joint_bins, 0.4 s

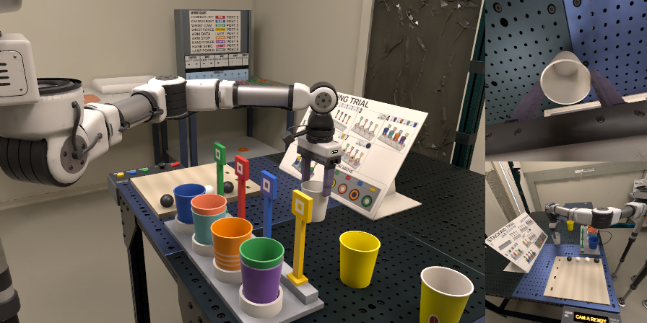R joints -44 94 91 81 86 90 142, 831 32 91, 0 0 -100, -1 100 0, 72. Torso joints 607. Base. Camera 214 -676 492, 47 81 -35, 87 -49 1

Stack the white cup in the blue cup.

121 145 113 136 113 144 125 161 128 128 128 128
